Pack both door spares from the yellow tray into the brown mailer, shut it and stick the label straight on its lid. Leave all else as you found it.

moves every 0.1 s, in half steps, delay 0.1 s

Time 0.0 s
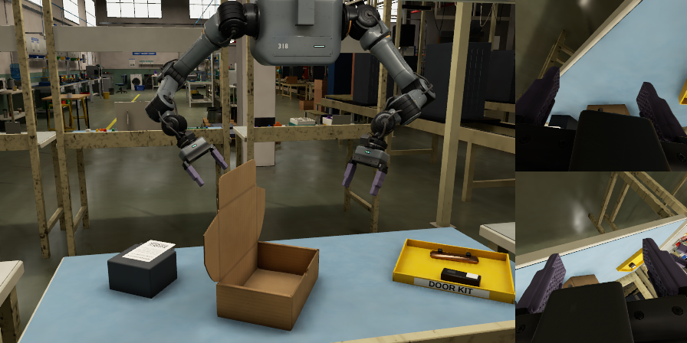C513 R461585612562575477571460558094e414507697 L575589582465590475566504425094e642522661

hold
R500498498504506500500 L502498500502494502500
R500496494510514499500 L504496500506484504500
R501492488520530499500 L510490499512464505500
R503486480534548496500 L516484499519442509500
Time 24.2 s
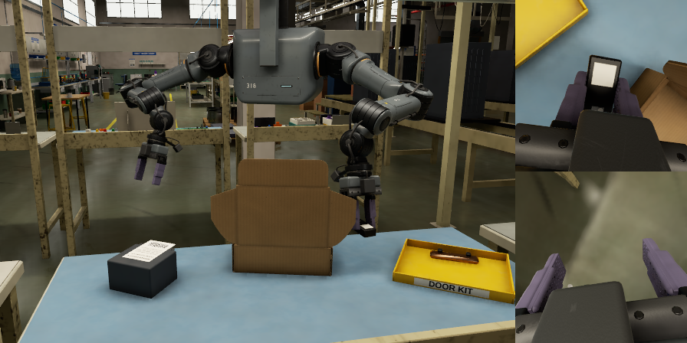C513 R401593624477594474425500567094e375523701 L558596520504595469404495473034e610523587

L383498514496536500500
L390502507496534500500
L406504502498528500500
L432504501498520500500e459500485
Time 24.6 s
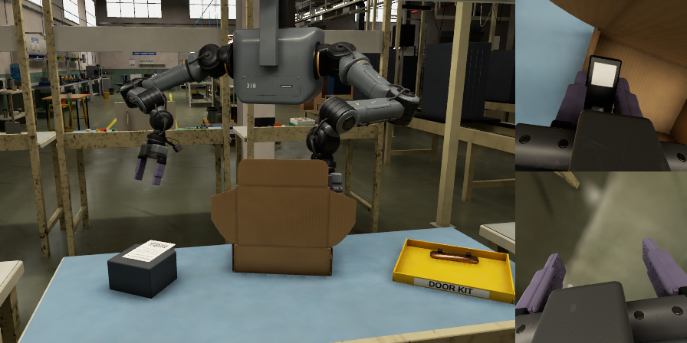C513 R401593624477594474425500567094e375523701 L533595523495594467400495500034e597526583

L458504501498514500500
L482502499
L494500500
L498498500498500500500
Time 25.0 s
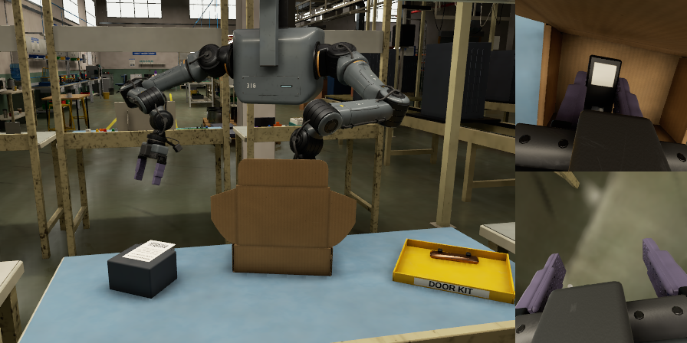C513 R401593624477594474425500567094e375523701 L525596523493594467400495508034e594526582

hold
hold
L502510500
L502524500
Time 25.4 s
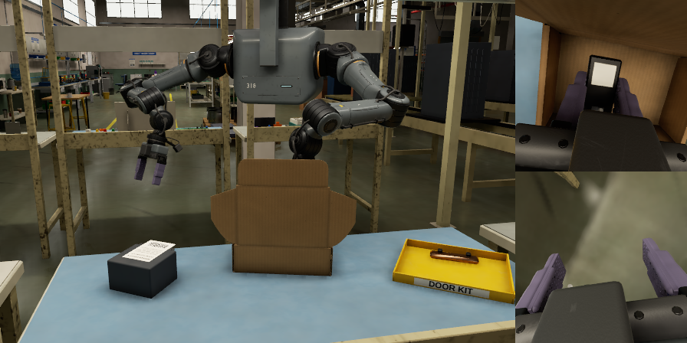C513 R401593624477594474425500567094e375522701 L525597523493594466400495508034e594526582

L500546502
L498564502
L500572502
L500568502
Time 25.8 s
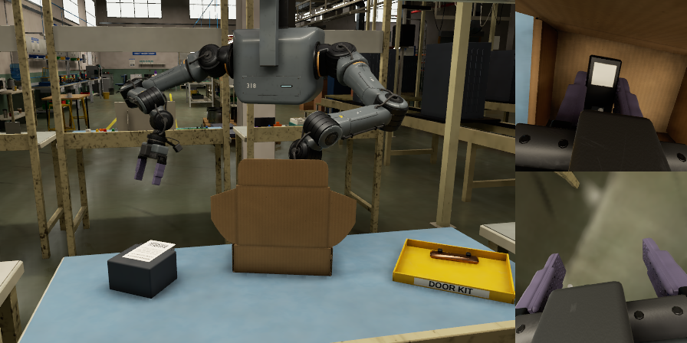C513 R401593624477594474425500567094e375522701 L525608523493594466400496508034e593531584

L500554502
L498538500
L500524498
L500512500500502500516
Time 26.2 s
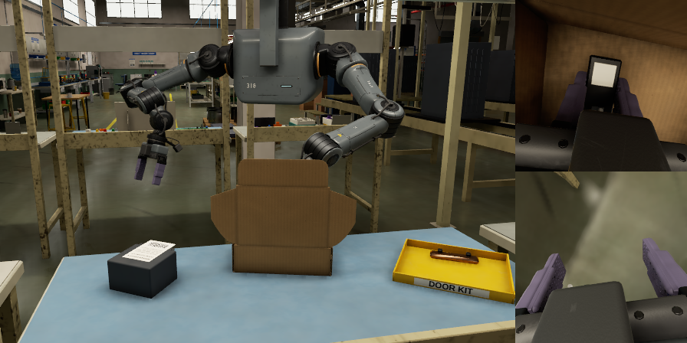C513 R401593624477594474425500567094e375523701 L525619523493594466400496508034e591535586

hold
hold
hold
hold
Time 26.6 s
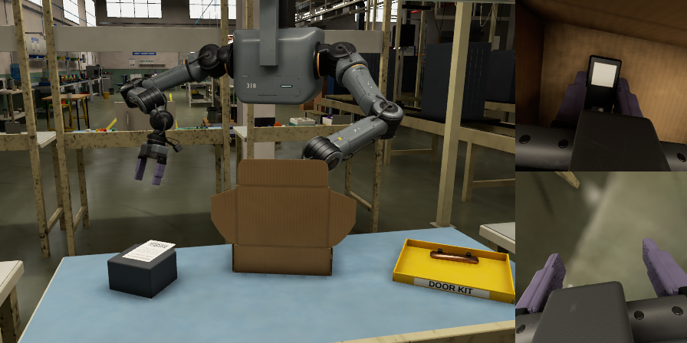C513 R401593624477594474425500567094e375522701 L525620523493594466401496509048e592535586

hold
hold
hold
L502490500
L502482502
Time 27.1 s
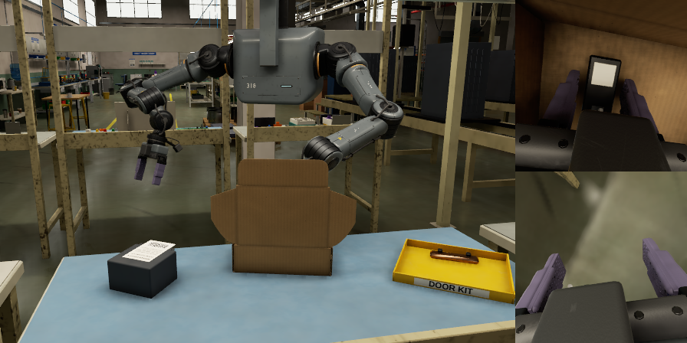C513 R401593624477594474425500567094e375522701 L525620523493594466401496509050e592535586

L500486502e502510506
Le497530518
L498502502e494540526
Le492542529
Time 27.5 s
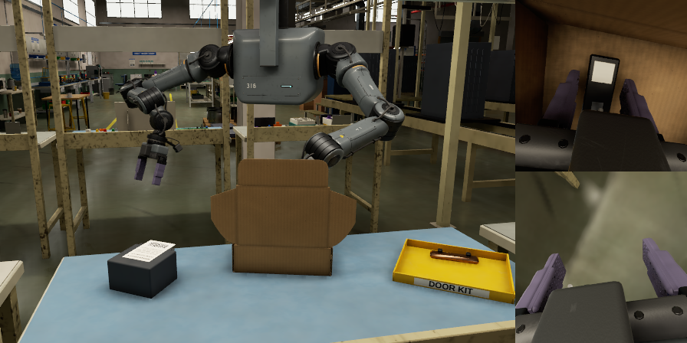C513 R401593624477594474425500567094e375522701 L525617524493594466401496509050e592540589

Le490542531
Le488542533
Le486540533
Le482540533
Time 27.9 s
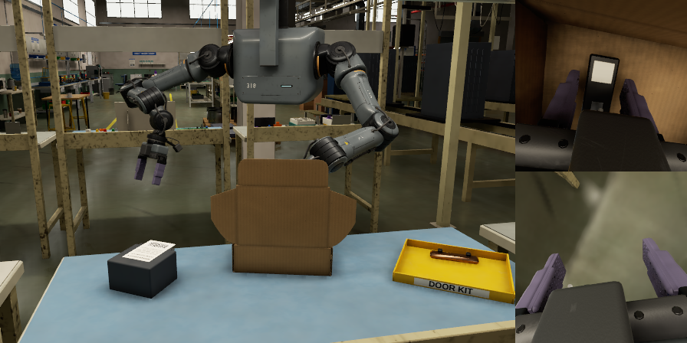C513 R401593624477594474425500567094e375522701 L525617524493594467401495509050e589549596

Le480538533
Le480536533
Le478534536
L500500498e476532536
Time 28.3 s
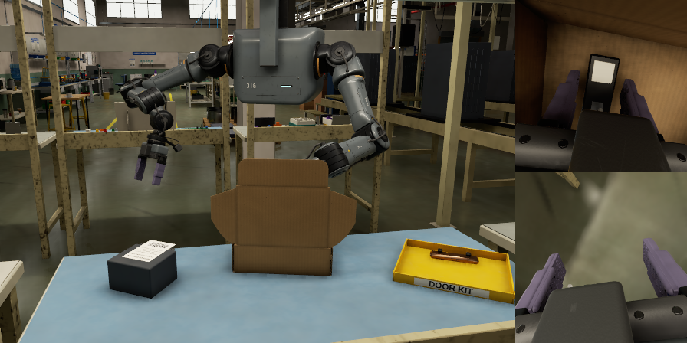C513 R401593624477594474425500567094e375523701 L525617524493594467401495509050e584557604

Le476530536
Le476528534
Le478524534
Le478522532
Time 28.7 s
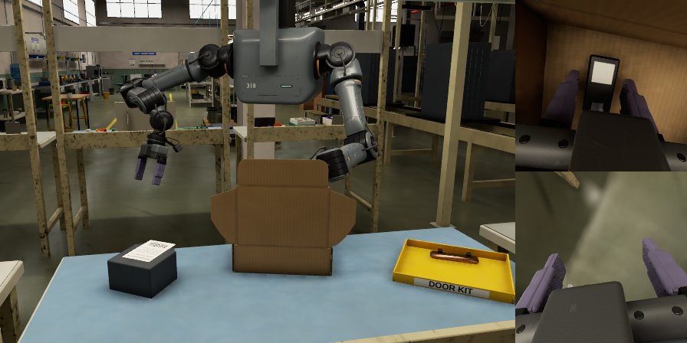C513 R401593624477594474425500567094e375522701 L525618523493594467401495509050e578563611

Le480520531
Le480518529
Le482514527
Le482512525
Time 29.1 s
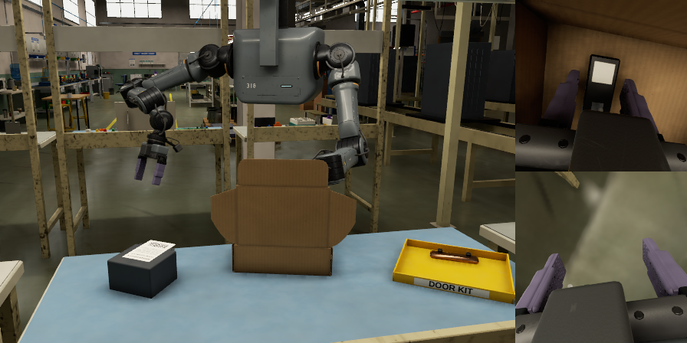C513 R401593624477594474425500567094e375522701 L525617524493594467401495509050e573567618

Le481512523
L502482502498498500506
L505456508
L513432507500496502500
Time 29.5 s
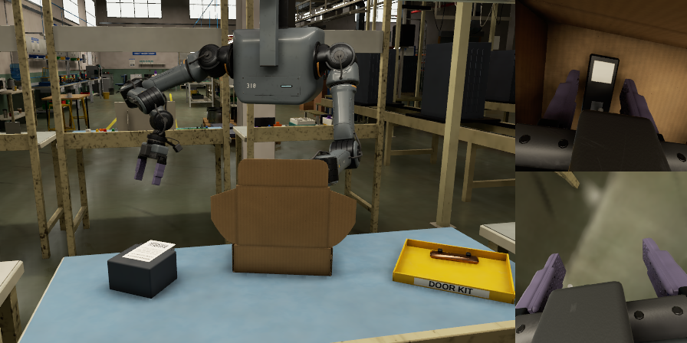C513 R401593624477594474425500567094e375523701 L525613524493594466400495508050e570569622

L521418511502490504500
L541420511503482508500
L563430508501476514500
L583448507499472514500
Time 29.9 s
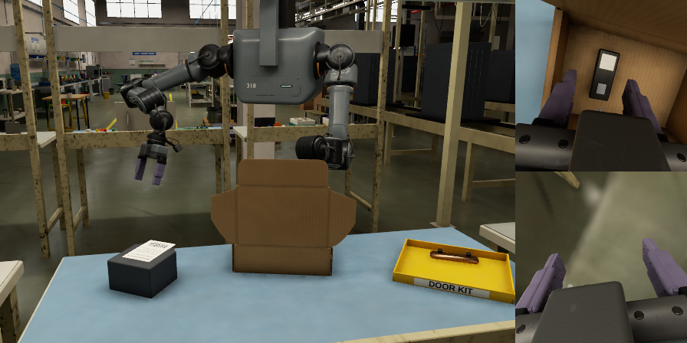C513 R401593624477594474425500567094e375523701 L532597526491594466401490498056e561571627

L597468506497470514500
L606486503495468512500
L612500501495464508500
L614510498494462504500
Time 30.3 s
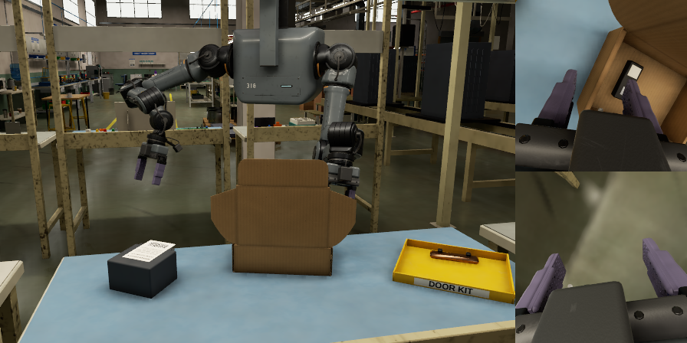C513 R401593624477594474425500567094e375523701 L554591527489592461405479476056e559572632

L614518500494462502500
L616522500494460500500
L616524502496458496500
L614522502498458496500
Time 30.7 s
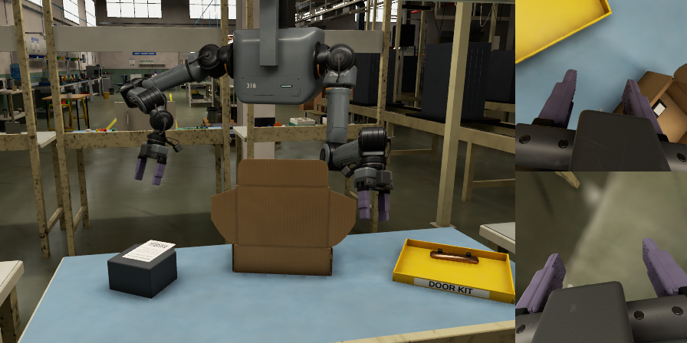C513 R401593624477594474425500567094e375522701 L583596528503590456419476446056e571574637

L615520504498456496500
L611518507502454494500
L603516509510454493500
L589510510516456495500
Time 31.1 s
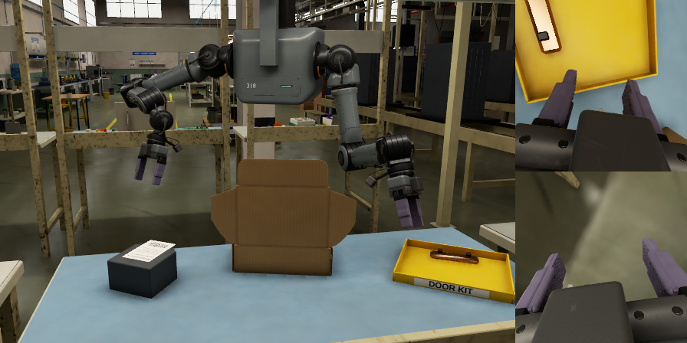C513 R401593624477594474425500567094e375522701 L605600529519590460439479424056e588572637

L573506511520460497500
L553504513520470497500
L533500510516480499500
L514500505510490499500
